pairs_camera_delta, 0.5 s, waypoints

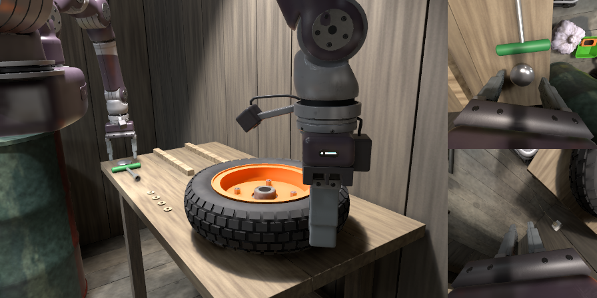R 117 95 410, 4 96 26, 21 -26 94, 23. L -366 25 1251, 4 96 27, -97 9 -21, 73. Base. Camera 380, -4 -96 -27

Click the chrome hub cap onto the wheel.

R: position x=+0 y=+0 z=+0 | L: position x=+1 y=+26 z=+7 grip=-2 | base forward=+0 left=+0 turn_left=+0.0
